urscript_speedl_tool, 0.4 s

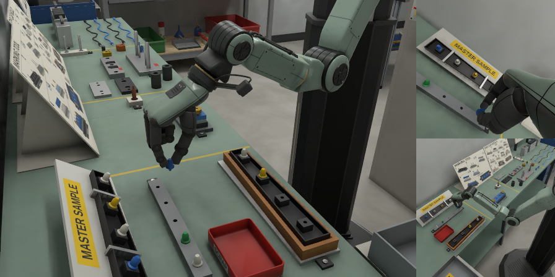R -80 437 709, -8 100 -3, -92 -8 -38, 0, tips 19 42 148, 23 68 150, 8 53 79, -13 49 71. Base. Camera 1416, 0 48 88, 100 0 0

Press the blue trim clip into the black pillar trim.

speedl(in_tool([0.176, -0.150, -0.029, 0.00, 0.00, 0.00]), a=5)
rq_move(255)
set_thumb([0.000, 0.000, 0.000])
set_index([0.000, 0.000, 0.000])
set_middle([0.000, 0.003, -0.002])
set_ring([0.000, 0.002, -0.004])
set_base([0.000, 0.000, 0.000])
